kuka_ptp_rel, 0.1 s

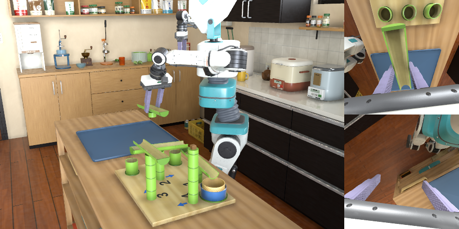R joints 146 63 -106 121 -51 106 -120, 299 -270 374, 0 0 -100, 0 100 0, 128. L joints 67 120 -62 119 -62 77 134, 288 461 241, 24 -25 -94, 73 69 0, 43. Torso joints 387. Base. Camera -137 1858 656, 22 -93 -29, -97 -23 -1

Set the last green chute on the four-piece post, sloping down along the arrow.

L: PTP_REL {A1 1.55, A2 2.15, A3 -1.00, A4 -1.11, A5 -0.28, A6 1.05, A7 1.12}
L: GRIP(34.7)
